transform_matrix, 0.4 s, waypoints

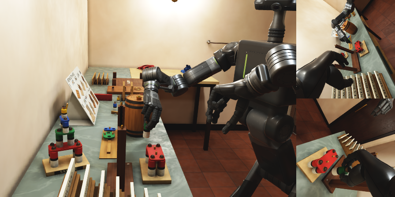R 548 -50 188, 37 6 -93, 2 100 8, 20, tips 15 27 124, 24 63 125, 6 62 125, -10 43 56, -22 42 51. L 518 343 343, 34 -11 -93, 3 99 -11, 42, tips 15 -18 125, 24 -75 125, 6 -76 126, -10 -40 66, -21 -40 59. Base. Camera 976 889 602, -39 -87 -28, -92 40 5
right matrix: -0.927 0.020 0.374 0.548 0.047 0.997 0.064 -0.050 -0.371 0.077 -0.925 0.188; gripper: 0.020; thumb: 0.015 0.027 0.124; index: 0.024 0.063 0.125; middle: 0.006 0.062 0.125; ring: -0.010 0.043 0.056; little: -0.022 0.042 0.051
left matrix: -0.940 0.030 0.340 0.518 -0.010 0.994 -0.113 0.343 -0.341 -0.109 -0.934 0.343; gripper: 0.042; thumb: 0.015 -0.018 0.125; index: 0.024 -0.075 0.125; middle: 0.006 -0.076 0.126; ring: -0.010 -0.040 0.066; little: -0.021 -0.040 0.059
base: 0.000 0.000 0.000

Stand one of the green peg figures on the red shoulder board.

right matrix: -0.930 -0.060 0.364 0.537 -0.027 0.995 0.094 0.022 -0.368 0.078 -0.927 0.186; gripper: 0.006; thumb: 0.016 0.039 0.121; index: 0.023 0.057 0.123; middle: 0.006 0.057 0.123
left matrix: -0.940 0.030 0.340 0.518 -0.009 0.994 -0.113 0.343 -0.341 -0.109 -0.934 0.342; gripper: 0.043; thumb: 0.015 -0.017 0.125; little: -0.021 -0.040 0.060
